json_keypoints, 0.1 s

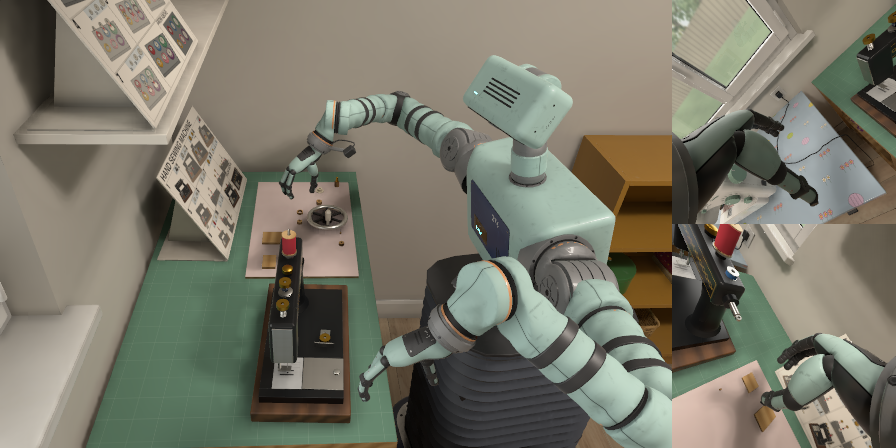R 466 -307 239, 0 0 -100, 97 25 1, 44, tips 13 11 105, 20 67 105, 5 68 106. L 413 362 344, 0 0 -100, -100 0 0, 81, tips 13 10 103, 18 -89 104, 3 -90 105. Base. Camera 604 809 966, -16 -79 -59, -98 18 3
{"right": {"points": [464.9, -307.5, 359.1, 434.7, -315.1, 238.9, 496.3, -299.1, 239.3], "thumb": [12.7, 11.2, 104.6], "index": [19.7, 67.0, 105.1], "middle": [4.8, 68.0, 105.6]}, "left": {"points": [413.6, 362.2, 463.8, 362.9, 361.9, 343.9, 463.5, 362.0, 343.6], "thumb": [12.7, 10.3, 103.3], "index": [17.8, -89.0, 104.3], "middle": [3.4, -89.5, 105.2]}, "base": [0.0, 0.0, 0.000]}

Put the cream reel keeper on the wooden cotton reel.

{"right": {"points": [453.2, -352.1, 335.7, 421.7, -360.5, 215.8, 484.1, -344.6, 215.6], "thumb": [12.5, 11.1, 104.6], "middle": [4.8, 68.0, 105.5]}, "left": {"points": [413.4, 362.1, 463.2, 362.6, 362.0, 343.4, 463.2, 362.1, 343.1]}, "base": [-0.1, 0.0, 0.000]}
